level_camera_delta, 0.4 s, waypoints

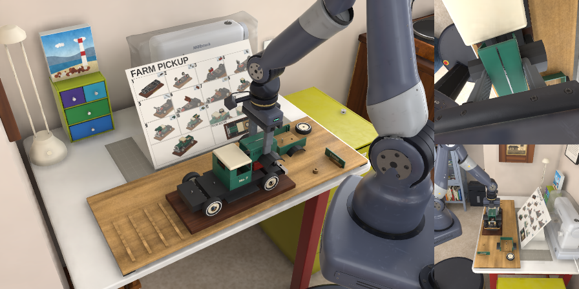R 110 666 869, -1 100 0, -51 0 86, 52. Camera 822, 0 61 79, 100 0 0

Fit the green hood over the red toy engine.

R495503497500500499488
